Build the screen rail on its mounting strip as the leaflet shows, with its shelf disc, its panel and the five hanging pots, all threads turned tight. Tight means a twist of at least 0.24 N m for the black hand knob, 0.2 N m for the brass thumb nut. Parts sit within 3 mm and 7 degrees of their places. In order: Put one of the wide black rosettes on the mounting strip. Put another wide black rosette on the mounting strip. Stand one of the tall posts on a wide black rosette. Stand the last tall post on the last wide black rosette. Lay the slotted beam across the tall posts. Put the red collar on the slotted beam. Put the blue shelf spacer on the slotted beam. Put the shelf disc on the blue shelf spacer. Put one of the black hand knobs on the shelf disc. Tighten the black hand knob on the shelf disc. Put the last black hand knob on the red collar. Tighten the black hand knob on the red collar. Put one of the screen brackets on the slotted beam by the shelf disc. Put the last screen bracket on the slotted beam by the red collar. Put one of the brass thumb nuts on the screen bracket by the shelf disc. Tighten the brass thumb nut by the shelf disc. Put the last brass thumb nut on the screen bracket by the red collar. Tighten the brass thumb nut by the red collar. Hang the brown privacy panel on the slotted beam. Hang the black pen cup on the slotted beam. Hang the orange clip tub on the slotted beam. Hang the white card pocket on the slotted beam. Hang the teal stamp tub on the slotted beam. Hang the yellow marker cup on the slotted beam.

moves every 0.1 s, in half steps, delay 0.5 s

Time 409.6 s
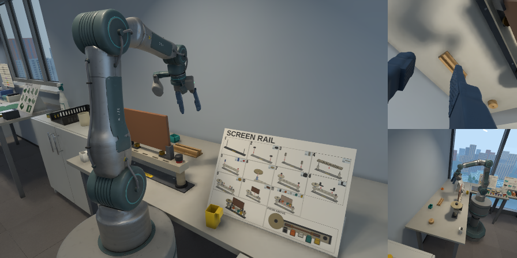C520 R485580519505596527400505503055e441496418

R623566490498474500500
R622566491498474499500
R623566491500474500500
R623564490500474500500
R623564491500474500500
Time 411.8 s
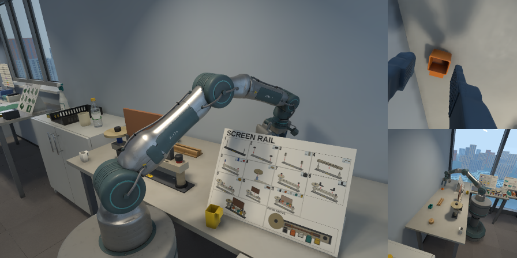C520 R576631513485597521420500440055e508541451

R497506500
R495518504
R491536506
R490546510
R490550510
R490546510
R494534508
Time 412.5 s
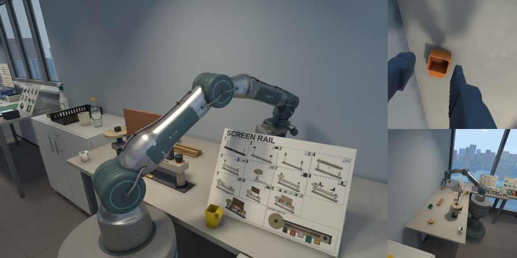C520 R576632513485597521420500440055e508542451

R498522506
R499512504
R500506503
hold
hold
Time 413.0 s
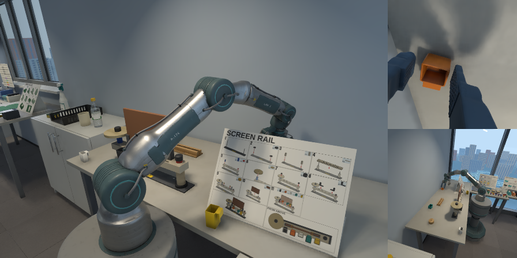C520 R574644516484597520420500440055e509546454

R498496499500500500484
hold
hold
hold
hold
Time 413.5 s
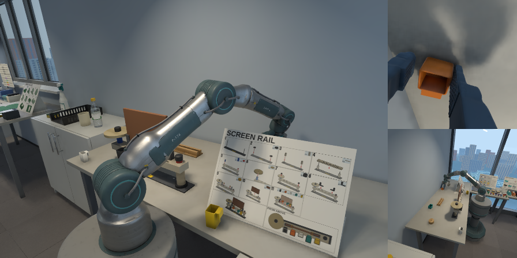C520 R574648517484597521420500440055e510548455

hold
R497490498
R491478498
R471458498498506499500
R448440499498512499500
R418424497497518498500
R396418496496522499500
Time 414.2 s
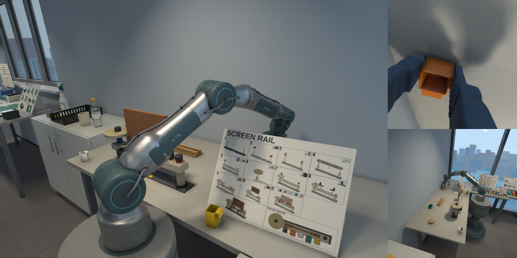C520 R574647517484597520420500440043e510548455

R383416497496526500500
R382418497497528501500
R381418495497526501500
R382418495497526501500
R383418497497526501500
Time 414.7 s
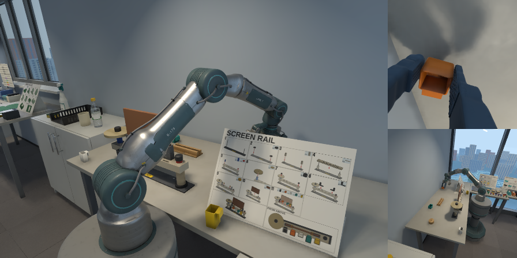C520 R564636517487597521416500446043e501535453

R383418496497528501500
R383416496498526501500
R384416496498526502500
R383416495498526502500
R383418497500528502500
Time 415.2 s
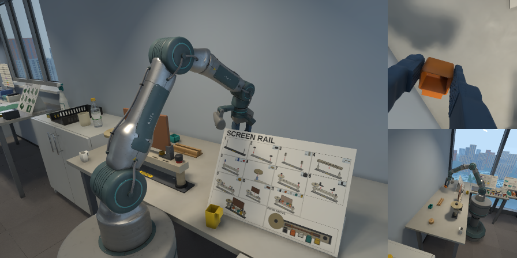C520 R534616516494598521405501468043e475511444

R382416496500528500500
R384416496500526500500
R384416496500526500500
R383418496500526502500
R381418497500526502500
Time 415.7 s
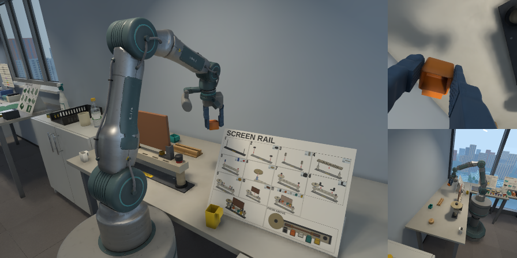C520 R505595515499598520400501492043e452499430

R380424497502528502500
R374440496502530502500
R367460496502530501500
R362478497503530501500
R359492497503532501500
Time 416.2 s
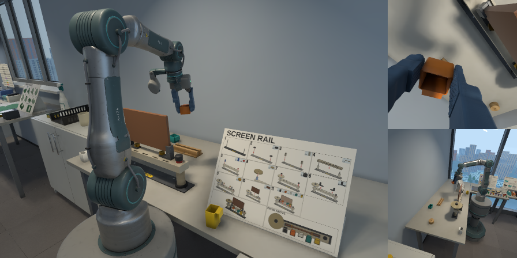C520 R475574515505598520401502516043e438495414

R361504495504532500500
R368518495504528500500
R397552497503522501500
R431588498501516502500
R462618498
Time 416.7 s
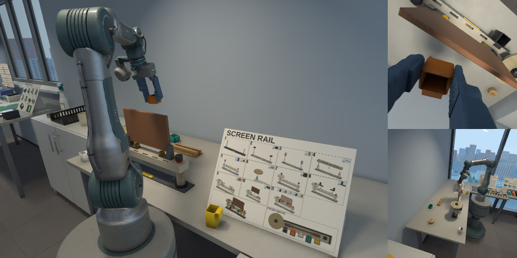C520 R442561514511597520409502542043e435495406

R480632498501504502500
R488640497
R490638498501502502500
R492628499
R493610498
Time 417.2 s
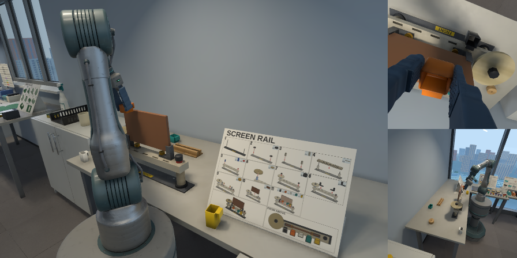C520 R413572513517597520421501561043e433495412

R495574497
R497540497
R500514497
R500504497500502500500
hold
